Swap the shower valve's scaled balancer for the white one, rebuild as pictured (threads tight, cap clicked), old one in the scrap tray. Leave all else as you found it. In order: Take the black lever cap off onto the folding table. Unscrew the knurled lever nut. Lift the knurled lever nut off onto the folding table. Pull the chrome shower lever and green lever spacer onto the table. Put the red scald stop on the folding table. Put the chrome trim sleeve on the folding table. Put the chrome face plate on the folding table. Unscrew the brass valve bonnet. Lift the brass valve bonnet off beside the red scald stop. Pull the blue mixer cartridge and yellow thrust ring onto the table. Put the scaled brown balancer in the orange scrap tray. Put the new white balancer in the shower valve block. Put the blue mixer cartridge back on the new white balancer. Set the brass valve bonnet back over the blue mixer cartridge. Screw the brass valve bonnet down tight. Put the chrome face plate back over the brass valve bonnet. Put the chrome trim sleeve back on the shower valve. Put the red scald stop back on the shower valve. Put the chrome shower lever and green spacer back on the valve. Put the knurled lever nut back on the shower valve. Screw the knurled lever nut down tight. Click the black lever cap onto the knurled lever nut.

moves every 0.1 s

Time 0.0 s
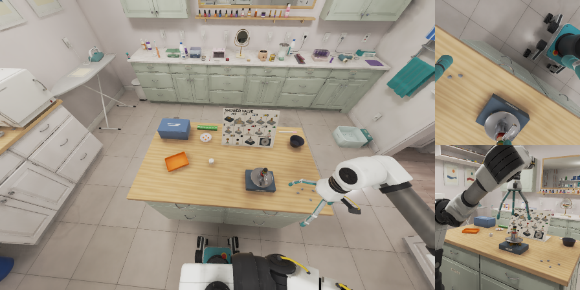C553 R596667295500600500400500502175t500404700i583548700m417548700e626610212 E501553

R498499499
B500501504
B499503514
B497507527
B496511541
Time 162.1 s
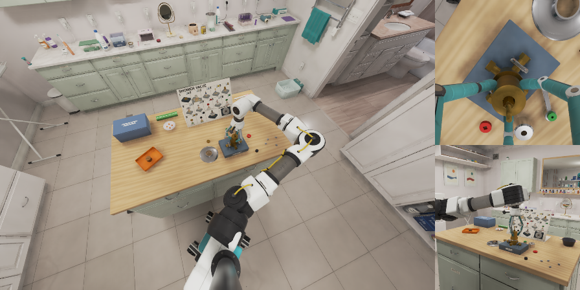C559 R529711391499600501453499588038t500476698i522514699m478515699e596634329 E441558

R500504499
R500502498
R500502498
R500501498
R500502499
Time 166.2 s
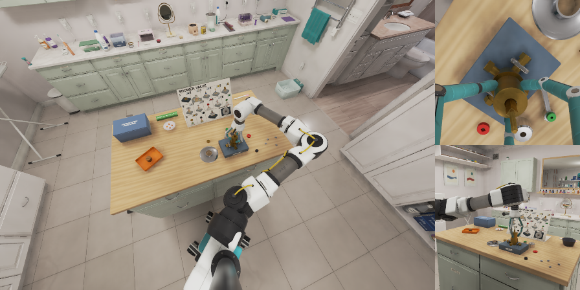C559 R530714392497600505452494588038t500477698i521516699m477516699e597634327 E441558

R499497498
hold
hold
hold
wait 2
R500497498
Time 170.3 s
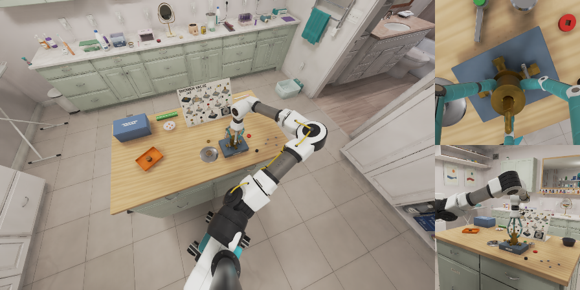C559 R529715392500600500581500442038t500475699i522514699m479515699e590618329 E441558

R501500498499570500500
R501500498499569500500e489484501
R500500497500569500500
R500500497500569500500t500518495i468487488m529485489
R500500497500570500500
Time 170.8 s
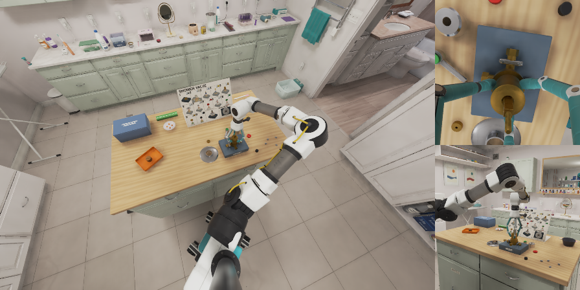C559 R529715392500600500487500401038t500475699i522514699m479515698e585610328 E441558

R500500497499570501500
R500500497499569501500e482481501
R500500497499569501500
R499500497499569500500
R499500497500570500500
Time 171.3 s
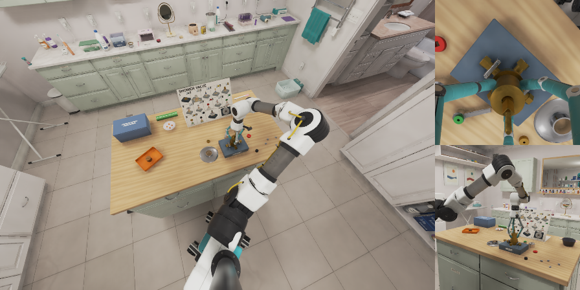C559 R529715392500600500410500456038t500475699i521514699m478515699e576599327 E441558

R499500498500570500500e473479503
R499500498500569500500
R499500498500568501500
R499500498500553501500
R499499498500533501500
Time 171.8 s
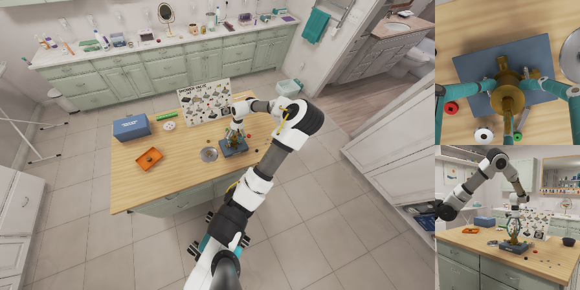C559 R529715391500600500409500542038t500475699i521514698m478514699e564589326 E441558

Ri470486489m529485489
hold
hold
hold
R500498499
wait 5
R500498498
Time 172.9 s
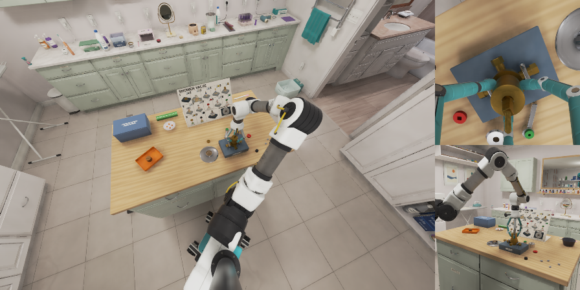C559 R530715392500600500419500558038t500475699i521514699m478514699e563588326 E441558

hold
R500499498t500516495i475487491m525488491
R499500498500498500500t500507498i489494497m511495497
R499500498500493500500t500499500i501500500m499500500
R499500498500476500500t500499500i501501500
R499500499501455500500t500498500i502501500m500501500
R499500499501439500500t500498500i502501500m500502500
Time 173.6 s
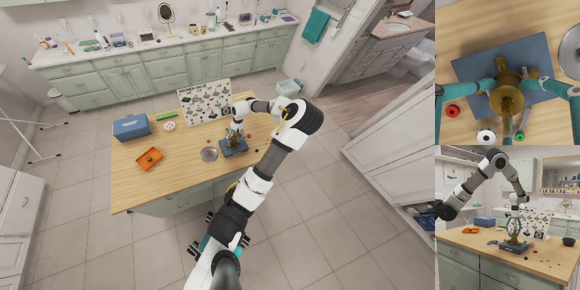C559 R530715391500600500411500546043t500473699i522515699m475514699e566590326 E441558

R500499499501431500500t500498500m499502500
R500499499500429500500
R500498499500429500500t500499500
R500499499500429500500e528534507
R500499499501428500500m501499500
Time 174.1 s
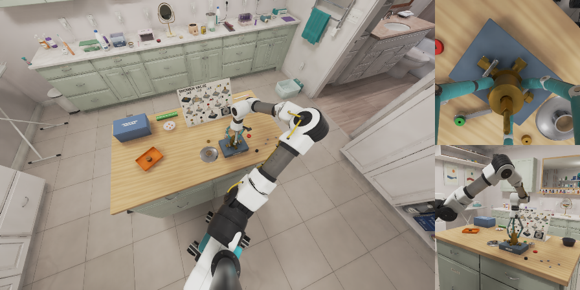C559 R529715392499600500418499443047t500470699i524516699m474517699e578601327 E441558

R501499499501428499500i501500500m500499500
R501498499501428499500
R500498498501429499500t500499500i502500500m499500500
R500498498500429500500m499500500
R500499498500428500500
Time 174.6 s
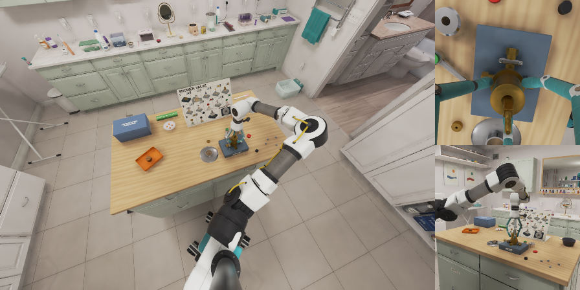C559 R529715392500600500506500400048t500469699i526516699m474516699e586612328 E441558

R500499499500428500500m499500500
R499499499501428500500
R500498499501428500500e510524504
R500498498501428500500
R500499498501428500500
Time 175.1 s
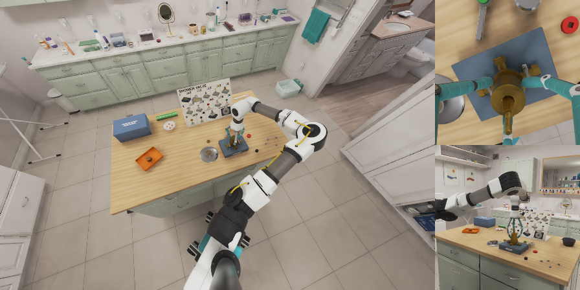C559 R529715392500600500589500455049t500469699i526516699m473516699e591621329 E441558

R500499499500429500500
R500499499500428500500
R500498499500428500500
R500498499501428500500
R500498499501429500500e505516503
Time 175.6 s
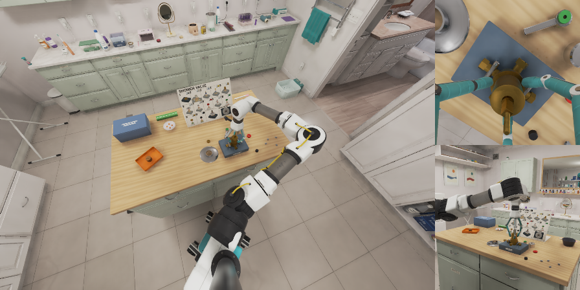C559 R529715392499600500585501553049t500469699i526516699m473516699e593627330 E441558

R500499498501429500500
R500499499501428500500
R500498499500428500500
R500498498500428499500e502514504
R500498499500430499500
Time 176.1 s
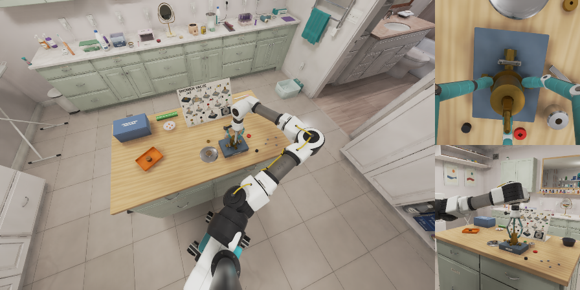C559 R529715392499600500508500600049t500469699i526516699m473516699e595632331 E441558

R500499499501447500500
R500499499500469500500
hold
hold
hold
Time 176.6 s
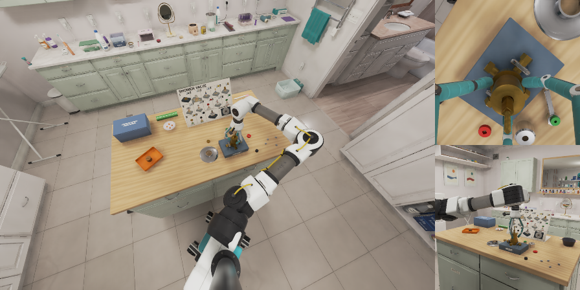C559 R530715392500600500453500588049t500469699i526516699m473516699e595634331 E441558

hold
R500497498t500504500i498498500m503498500
R500497498501501500500
Rt500504500i497498500m503498500
R500498499t500504501i497498501m503498501
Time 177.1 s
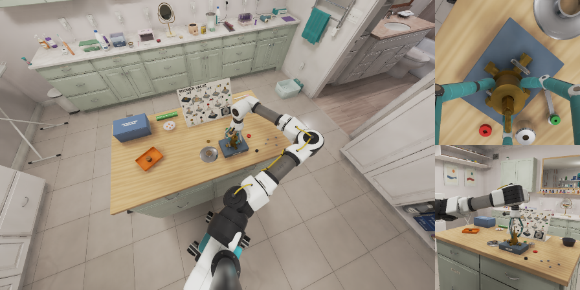C559 R530715392500600500453500588043t500472699i525514699m476514699e595634331 E441558

Rt500504500m503498500
Rt500504499i495497499m505497499
Rt500512496i485491495m515491495
R500499499500501500500t500520493i476486491m524486491
R500498499500506500500t500521493i475486490m525486490
R500498499500515500500t500520494m524486491
R499498499500533500500t500519494
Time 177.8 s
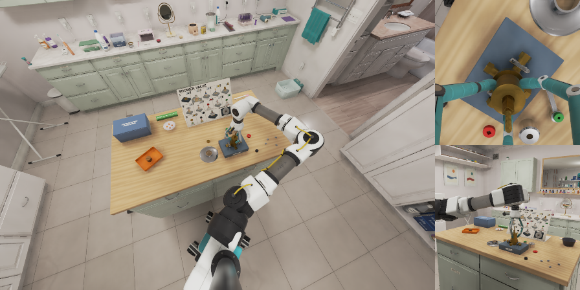C559 R530715392500600500462500593038t500475699i523513699m479513699e595634331 E441558

R499498499500551500500e498496501
R499498499500564500500i475486491
R499498499500569500500
R500498499500571500500
R500498499500571501500
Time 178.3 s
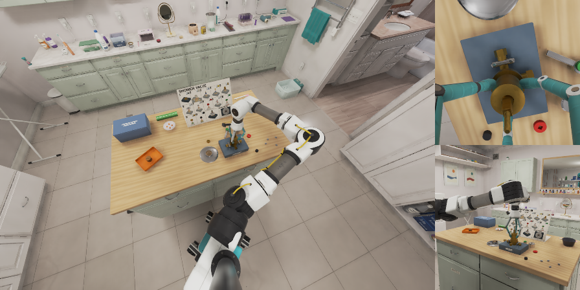C559 R530715392500600500550500587038t500475699i523513699m478513699e594630330 E441558

R500498499500571501500e496491500
R500498499500571501500
R500498499500571500500
R500498499500571500500
R500498499500571500500e494488501
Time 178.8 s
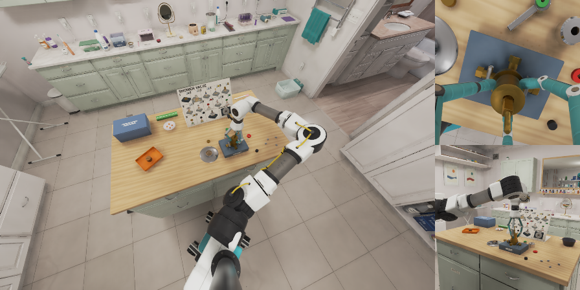C559 R530715392500600500600500503038t500475699i523513699m478513699e592624330 E441558

R500498499500571500500
R500498499500572500500
R501498499500572500500
R501498499500571500500
R501498499500571501500
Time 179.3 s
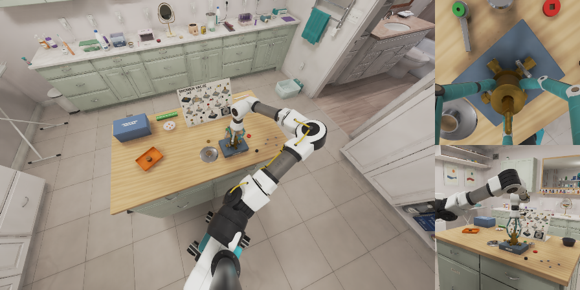C559 R530715392500600500555500417038t500475699i522514699m478513699e589617329 E441558

R501498499500571501500e490484499
R501498498500571500500i476485491
R501498498500571500500
R500498498500571500500
R500498498500572500500e484480500
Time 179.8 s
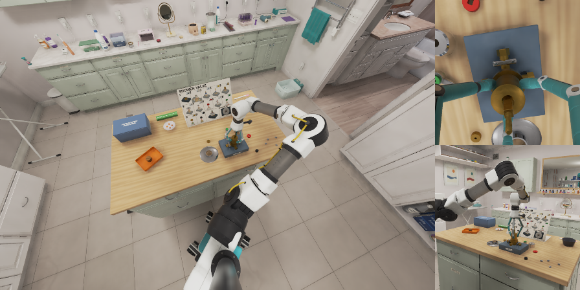C559 R530715392500600500458500409038t500475698i523513699m478513699e584608328 E441558

R500498498500571500500
R501498498500571500500
R501498498500571500500
R500498498500571500500
R500498498500571500500
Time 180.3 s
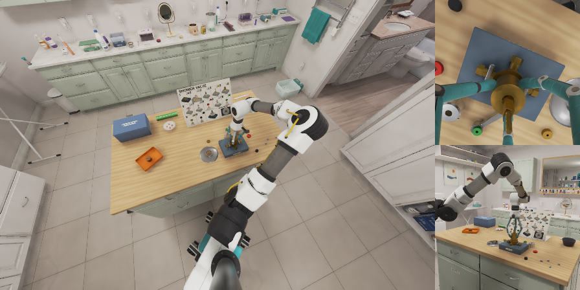C559 R530715392500600500402500479038t500475698i523513699m478513699e575597327 E441558

R500498498500571501500
R500498498500568501500
R500498498500549500500e481488502
hold
R500498499500509500500
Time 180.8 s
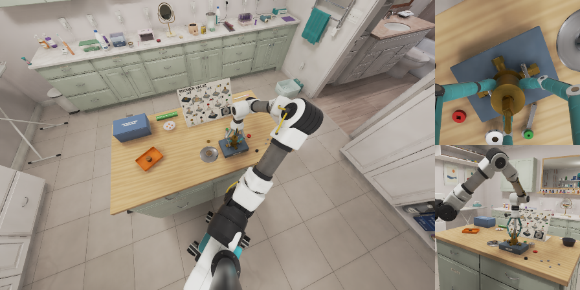C559 R530715392500600500418500558038t500475699i523513699m478513699e564589326 E441558

hold
hold
R500498498501497500500t500514496i481489493m517488494
R500498498501491500500t500505499i494496498m506496498
R500498498500472500500t500499500i501500500m500501500
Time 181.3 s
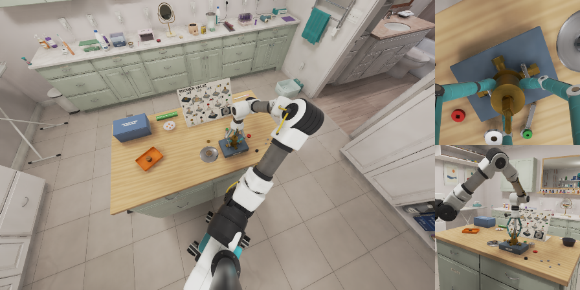C559 R530715392500600500416500554040t500474699i523514699m477513699e565589326 E441558

R500498499500452500500t500499500i501500500m499501500
R500498499500436500500t500498500i502500500m499502500
R500498499501430500500t500498500i502501500m499502500
R500499498501429500500i502501500
R500499498501429499500
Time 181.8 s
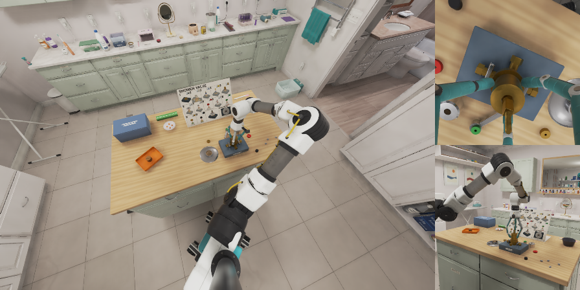C559 R530715392499600500406499467046t500471699i526515699m475515699e576598327 E441558

R500499499500428499500t500499500m498501500
R500498499500428499500
R500499499500428500500t500499500e521532507
R500499499501429500500i501501500
R500499498501428500500
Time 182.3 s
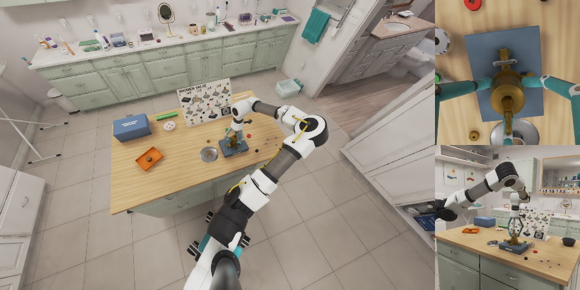C559 R530715392499600500480500402048t500470699i527516699m474516699e585609328 E441558

R500498498501428500500t500499501
R500498498501428499500
R500498499500429499500
R500499499500429499500
R500499499500428500500e509524505
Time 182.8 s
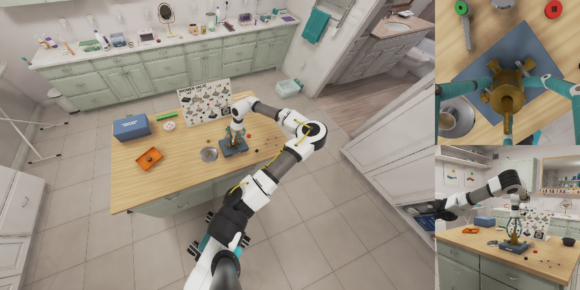C559 R530715392500600500566500425050t500468700i527516699m474516699e589618329 E441558

R499499498500428500500
R500499498501428500500
R500498499501428500500
R499499499500428500500
R500498499500428500500
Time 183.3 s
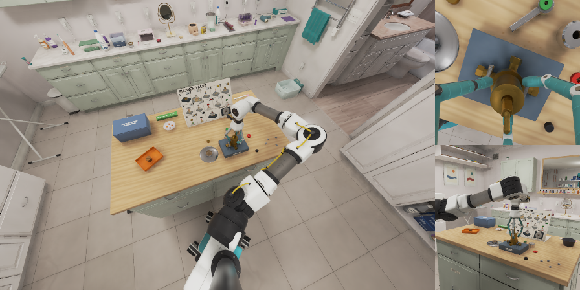C559 R530715392500600500596500529050t500469700i527516699m474516699e593625330 E441558

R500499498500428500500e505518504
R500498498500429500500
R500499498501428500500
R500499499501428500500
R500499499500428500500
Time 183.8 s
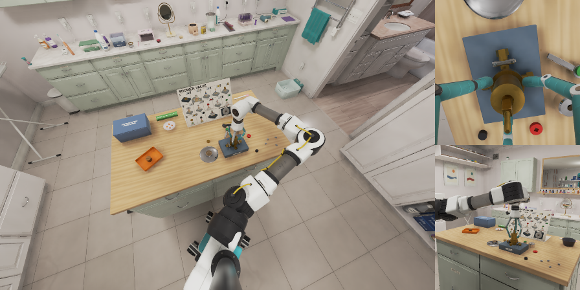C559 R530715392500600500525500597050t500469700i527516699m474516699e594631330 E441558

R500498499500428500500e502514504
R500499499500432500500
R499499499501451500500
hold
hold
